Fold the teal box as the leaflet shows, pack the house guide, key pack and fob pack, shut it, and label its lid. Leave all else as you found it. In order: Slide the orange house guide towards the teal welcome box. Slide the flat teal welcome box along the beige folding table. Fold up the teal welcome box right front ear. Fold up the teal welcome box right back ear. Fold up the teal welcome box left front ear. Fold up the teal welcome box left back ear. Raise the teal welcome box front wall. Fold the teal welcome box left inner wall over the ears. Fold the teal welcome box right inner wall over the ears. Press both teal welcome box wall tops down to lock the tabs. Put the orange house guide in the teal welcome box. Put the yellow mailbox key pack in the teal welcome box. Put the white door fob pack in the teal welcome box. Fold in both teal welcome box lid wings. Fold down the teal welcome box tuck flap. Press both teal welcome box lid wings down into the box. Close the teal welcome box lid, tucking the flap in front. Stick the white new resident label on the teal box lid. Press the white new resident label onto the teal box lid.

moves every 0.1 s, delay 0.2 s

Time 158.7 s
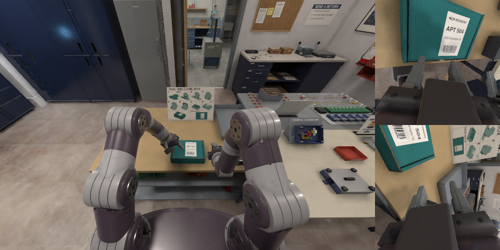C544 R540655361501557582502418557050e541553305 L486664367544589509590456497050e459561318

L448484493504497506500
L467490495
L488496498501500502500
hold
hold
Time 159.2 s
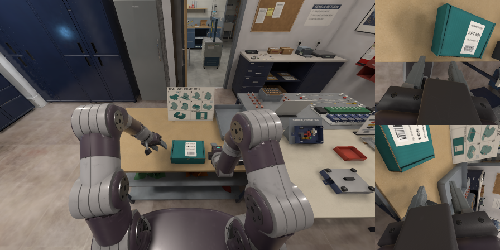C544 R540655361501557582502418557050e541553304 L464657365538591516592462498050e448553310

L500499499
hold
hold
hold
hold
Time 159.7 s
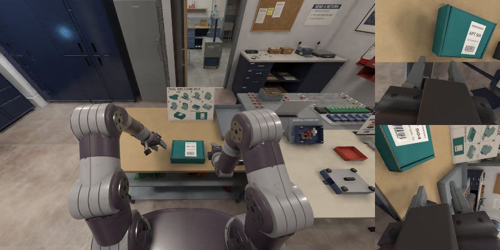C544 R540655361501557582502418557050e541553303 L463657365537591517593463498050e447552310

hold
hold
hold
hold
hold
